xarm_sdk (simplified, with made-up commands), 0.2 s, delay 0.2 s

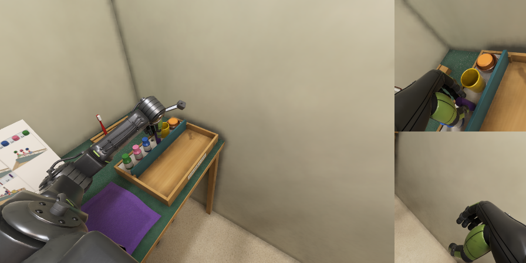R 386 -381 195, -1 -2 -100, 97 24 -1, 42, tips 15 18 124, 21 75 125, 4 75 125, -12 76 122, -28 78 109. L 484 461 106, 2 0 -100, -56 -83 -1, 15, tips 15 -31 124, 21 -60 126, 4 -62 125, -13 -55 121, -28 -58 110. Base. Head 30 42. Camera 94 42 609, 64 37 -67, 50 -87 0
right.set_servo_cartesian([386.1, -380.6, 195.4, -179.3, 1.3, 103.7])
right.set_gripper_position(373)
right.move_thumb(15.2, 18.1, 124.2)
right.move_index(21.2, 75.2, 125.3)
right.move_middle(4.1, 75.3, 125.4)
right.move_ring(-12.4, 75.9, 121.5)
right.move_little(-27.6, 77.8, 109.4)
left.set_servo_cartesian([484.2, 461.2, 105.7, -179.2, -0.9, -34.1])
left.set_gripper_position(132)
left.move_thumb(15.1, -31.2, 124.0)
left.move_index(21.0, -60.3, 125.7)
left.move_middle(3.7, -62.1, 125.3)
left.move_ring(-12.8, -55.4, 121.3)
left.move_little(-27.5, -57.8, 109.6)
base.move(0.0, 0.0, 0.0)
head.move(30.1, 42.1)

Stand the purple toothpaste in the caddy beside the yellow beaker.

right.set_servo_cartesian([386.1, -380.6, 195.4, -179.4, 1.3, 103.7])
right.set_gripper_position(374)
right.move_thumb(15.4, 17.5, 124.2)
right.move_index(21.2, 75.2, 125.2)
right.move_middle(4.1, 75.8, 125.4)
right.move_ring(-12.3, 75.7, 121.5)
right.move_little(-27.7, 78.4, 109.4)
left.set_servo_cartesian([484.3, 461.0, 99.7, -179.2, -1.0, -34.1])
left.set_gripper_position(4)
left.move_thumb(16.2, -40.8, 121.5)
left.move_index(20.4, -53.0, 123.5)
left.move_middle(4.0, -57.6, 123.6)
left.move_ring(-12.8, -55.3, 121.3)
head.move(30.0, 42.1)
